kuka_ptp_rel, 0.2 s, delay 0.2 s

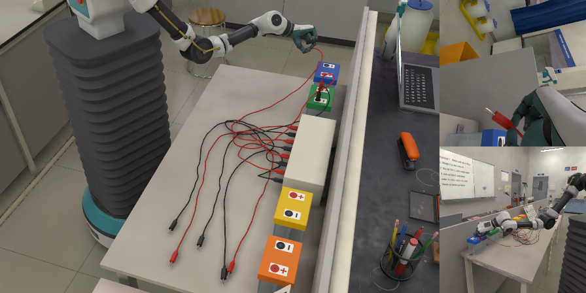R joints 28 15 68 -21 -41 -5, 626 -456 157, 22 -62 -75, 97 8 22, 0, tips 18 36 106, 19 53 107, 7 44 63, -10 42 56, -22 42 52. Torso joints 412. Base. Camera -659 -1335 1019, 49 55 -67, 74 -67 0

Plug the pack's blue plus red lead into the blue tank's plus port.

PTP_REL {A1 -1.38, A2 0.87, A3 -1.99, A4 -12.56, A5 3.26, A6 6.88}
GRIP(0.1)
